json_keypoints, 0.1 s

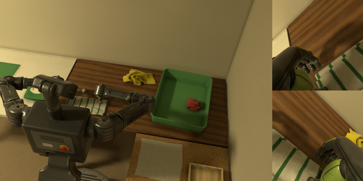R 467 -78 829, 1 1 -100, 99 12 1, 44, tips 15 18 124, 21 76 125, 4 76 125, -12 77 122, -27 79 109. L 468 138 824, -5 0 -100, -100 4 5, 44, tips 15 -18 124, 21 -76 125, 4 -76 125, -13 -77 122, -27 -79 109. Base. Camera -742 -498 2248, 68 11 -72, 18 -98 2
{"right": {"points": [465.1, -79.1, 948.6, 434.9, -81.5, 828.3, 498.1, -74.0, 829.1], "thumb": [15.0, 17.7, 124.2], "index": [21.0, 76.5, 125.3], "middle": [4.0, 76.1, 125.1], "ring": [-12.5, 77.0, 121.9], "little": [-27.4, 78.9, 109.0]}, "left": {"points": [474.3, 138.1, 944.3, 436.8, 139.8, 826.0, 500.2, 137.0, 822.9], "thumb": [15.1, -17.7, 124.3], "index": [21.1, -76.0, 125.0], "middle": [4.1, -76.4, 125.2], "ring": [-12.8, -76.6, 121.5], "little": [-27.5, -78.8, 109.1]}, "base": [0.0, 0.0, 0.000]}

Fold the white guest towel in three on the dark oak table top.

{"right": {"points": [466.0, -79.0, 948.6, 435.8, -81.2, 828.2, 499.0, -73.8, 829.0], "thumb": [15.4, 17.6, 124.0], "index": [21.0, 76.5, 125.2], "middle": [3.9, 75.6, 125.4], "ring": [-12.5, 76.8, 121.8], "little": [-27.4, 78.7, 109.0]}, "left": {"points": [474.7, 138.1, 943.9, 437.2, 139.7, 825.6, 500.5, 137.0, 822.5], "thumb": [15.4, -17.4, 124.3], "index": [21.1, -75.7, 125.5], "middle": [4.1, -75.9, 125.4], "ring": [-12.9, -76.4, 121.5], "little": [-27.4, -78.6, 109.1]}}
